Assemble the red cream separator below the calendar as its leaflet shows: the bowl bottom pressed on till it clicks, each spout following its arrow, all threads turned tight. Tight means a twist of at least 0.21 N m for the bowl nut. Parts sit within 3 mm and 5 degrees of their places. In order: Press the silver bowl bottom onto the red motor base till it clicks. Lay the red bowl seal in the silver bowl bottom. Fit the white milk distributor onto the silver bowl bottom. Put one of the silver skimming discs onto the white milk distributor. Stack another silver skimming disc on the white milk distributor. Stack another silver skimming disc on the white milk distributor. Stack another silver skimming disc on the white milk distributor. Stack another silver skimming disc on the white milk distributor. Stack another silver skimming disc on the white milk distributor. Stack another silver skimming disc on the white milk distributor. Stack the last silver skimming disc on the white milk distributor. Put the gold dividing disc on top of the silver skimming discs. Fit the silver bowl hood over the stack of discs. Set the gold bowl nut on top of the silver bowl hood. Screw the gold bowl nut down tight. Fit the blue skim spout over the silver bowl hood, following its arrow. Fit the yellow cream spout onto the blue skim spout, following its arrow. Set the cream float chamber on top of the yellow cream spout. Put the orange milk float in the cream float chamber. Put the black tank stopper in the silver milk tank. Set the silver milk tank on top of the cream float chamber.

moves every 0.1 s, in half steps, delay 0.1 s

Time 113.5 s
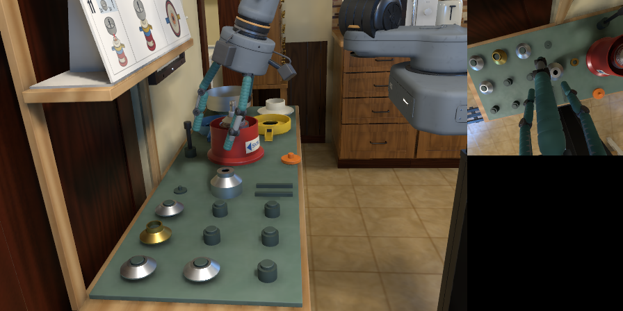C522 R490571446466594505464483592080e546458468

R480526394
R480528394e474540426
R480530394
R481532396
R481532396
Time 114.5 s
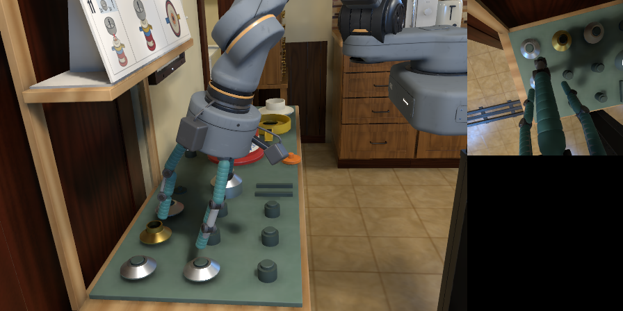C522 R481587391467594505464483592080e533481425

R494518491
R496514499
R498508500
hold
R500500500
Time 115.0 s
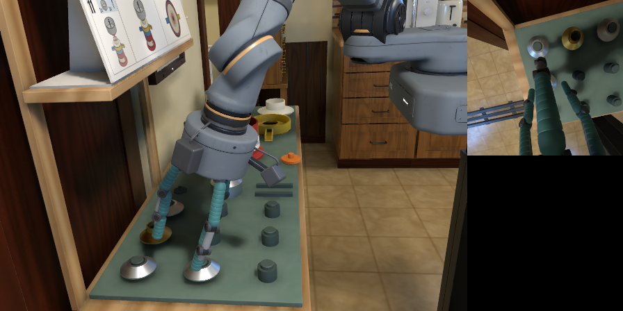C522 R479592387466594504464483592080e531485421

hold
hold
R500512500
R502526498
R502534498
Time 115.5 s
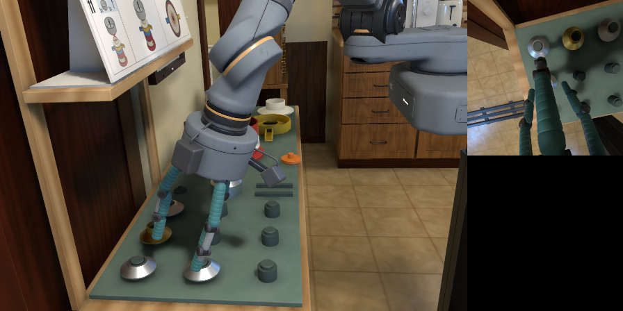C522 R479593387466594504464483592080e531486421

R500532498
R498526500
R498518500
R500510500
R500504500
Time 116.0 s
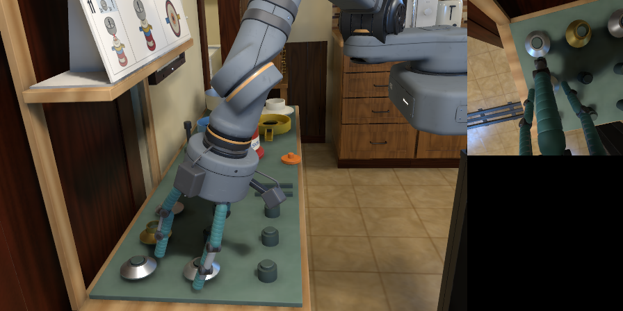C522 R479601387466594504464483592080e530491419

hold
hold
R500500500500500500476
hold
hold
hold
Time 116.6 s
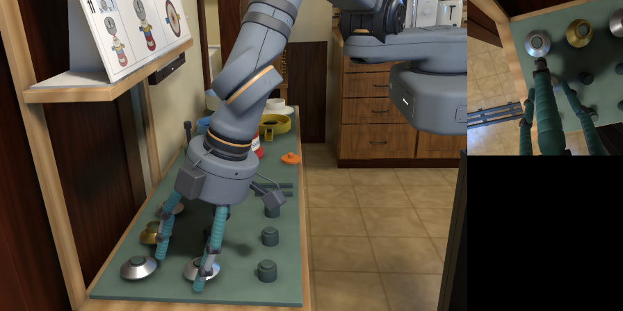C522 R479601387466594504464483592076e529491419

hold
hold
hold
hold
R500498500
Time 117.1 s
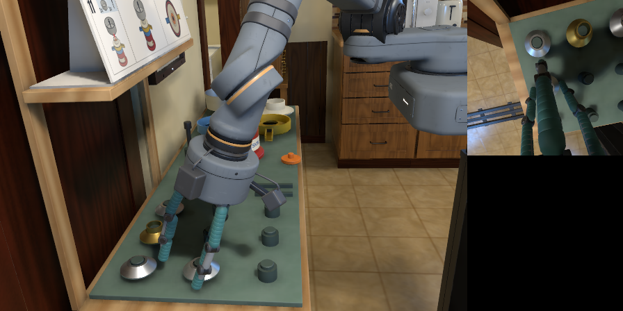C522 R479601387466594504464483592068e529491419

R500488500
R500476502
R501466516
R505462538
R508460566
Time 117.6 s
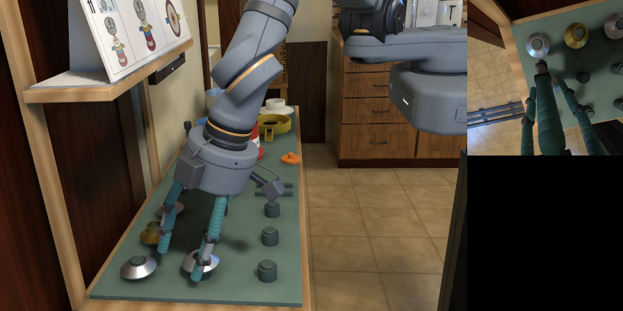C522 R479597388466594504464483592068e530488421

R508462588
R510464600
R511466602
R511466602
R511468602
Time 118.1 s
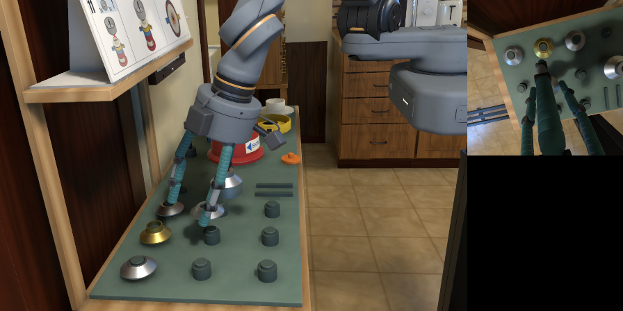C522 R482586410465594503464483592068e534475440

R511470602
R511472602
R513472601
R511470604
R511472604
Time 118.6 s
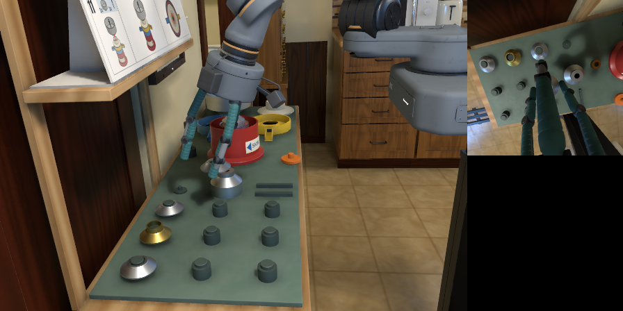C522 R484578437465594504464483592068e540464461

R511472604
R511472602
R511474602
R511474604502502500500
R511474604
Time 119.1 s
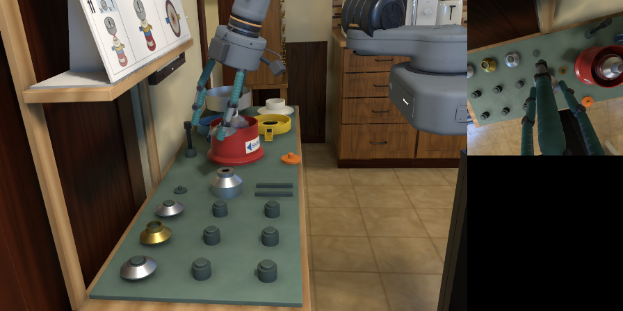C522 R487570465466594504464483592068e548457481

R509474604
R509474604
R511476604
R511476604
R511480592
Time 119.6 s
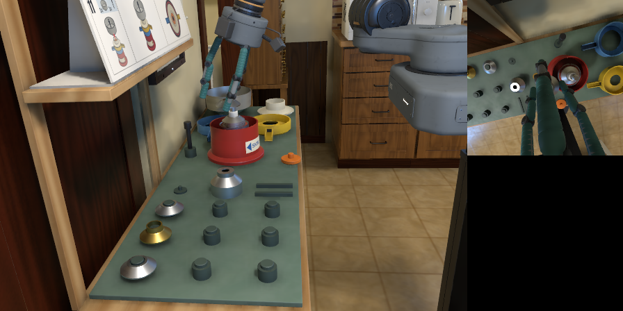C522 R490563493466594504464483592068e559454497

R508486574
R503502546
R502516520502500500500
R499520506
R500516500
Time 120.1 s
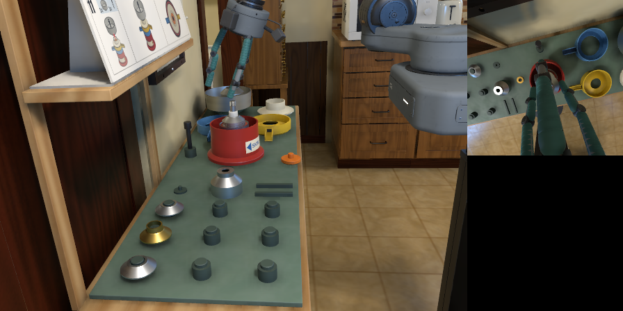C522 R492562509466594504464483592068e562454505

hold
R500504500
hold
hold
R500506498
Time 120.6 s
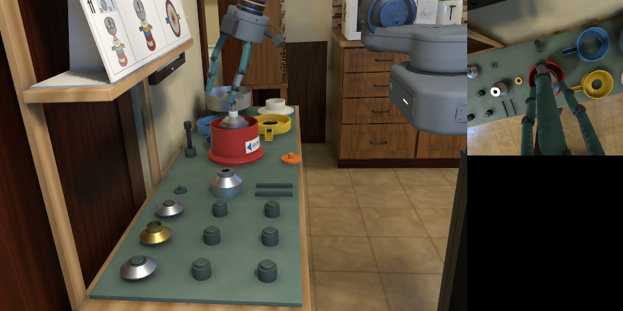C522 R492564509466594504464483592068e561455505

R500512498498500500500
R500520498
R500526500
R500534500
R500538500
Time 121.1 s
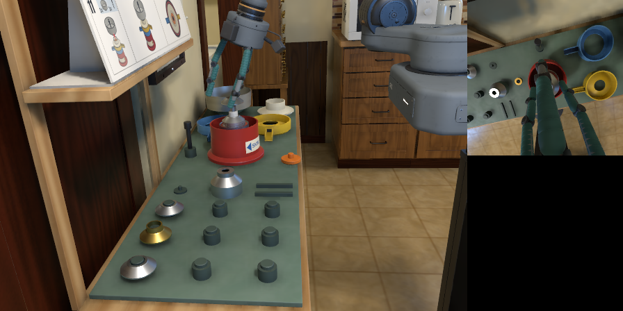C522 R492568509466594504464484592068e558456505

R500536500
R500530500
R500520500
R502514500
R502510500
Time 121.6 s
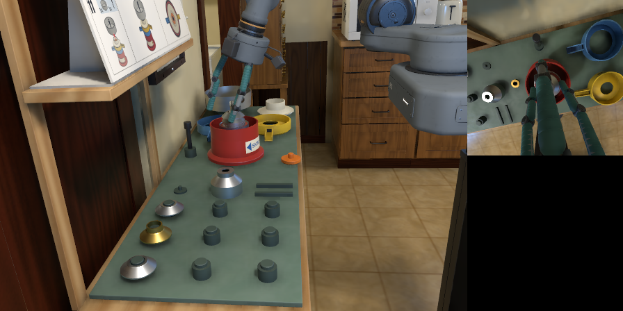C522 R492577509466594503464484592068e551459506

R500508500
hold
hold
R498500500
hold
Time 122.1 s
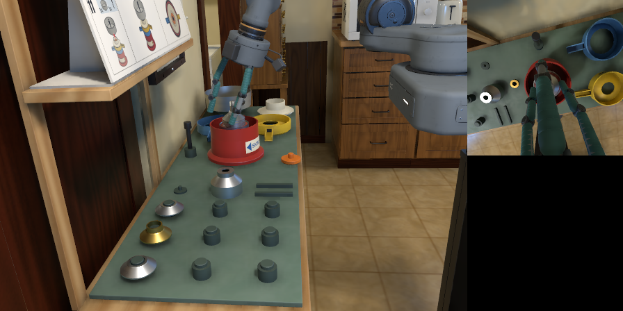C522 R492578509466594504464484592068e550459505

hold
hold
R500500500500500500512
hold
hold
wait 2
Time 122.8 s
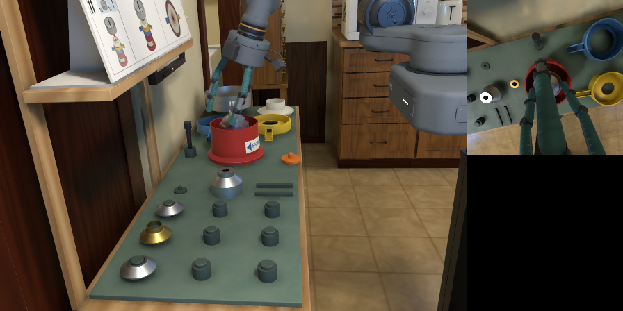C522 R492578509466594504464484592079e550459505

R500490500
R500478500
R507468497
R515464493
R517476472
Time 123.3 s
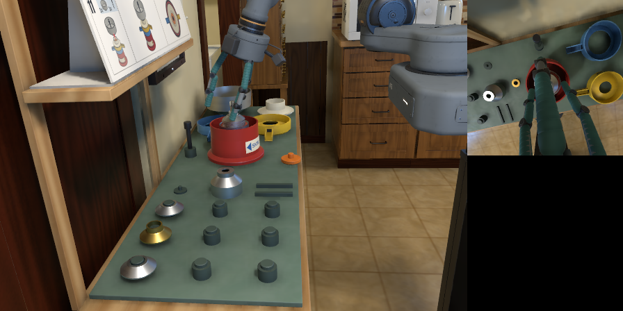C522 R492574509466594504464484592080e554458505

R517494448
R506508422500500502500e495496460
R493514406e484506458
R481514400500500502500
R473518399499500504500
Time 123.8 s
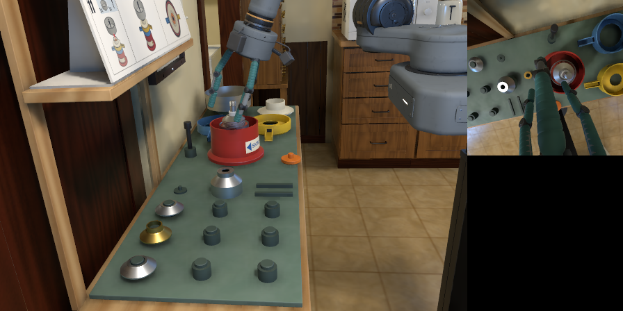C522 R495572494465594504464482592080e556456497

R467520398499500504500
R463520399499500504500
R459520402499500504500
R456520404501500506500
R450522408501500506500
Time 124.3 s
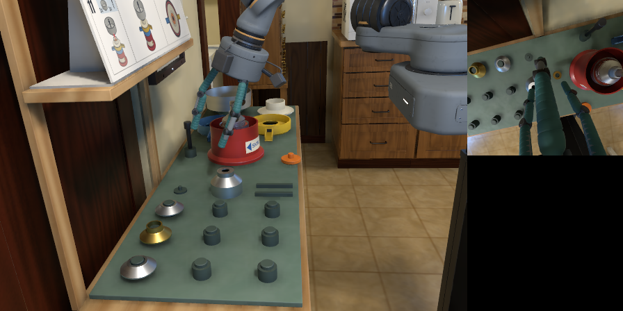C522 R486577467462592505465481592080e546463481

R445522411499500506500
R440524416
R434526421499498504500
R435528437501498504500
R439526458501500504500
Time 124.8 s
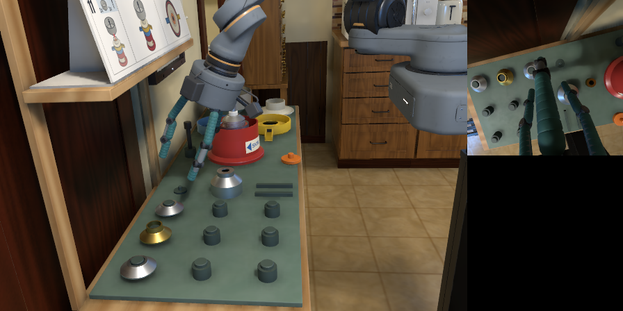C522 R471584443459591505466479592080e533473463

R454522480499500504500
R471520495
R487516505
R494512503
R498508500
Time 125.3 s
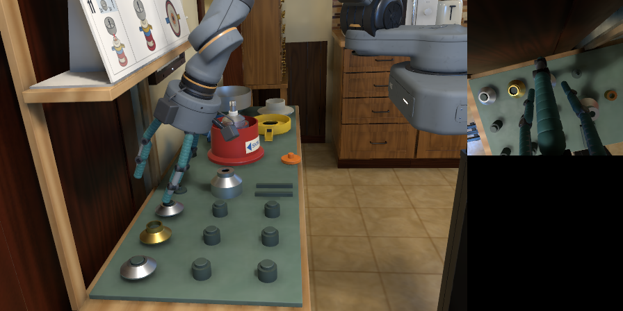C522 R461590437457590506466478592080e526481457

hold
hold
R498514498501500504500
R495528497501500508500
R495534497
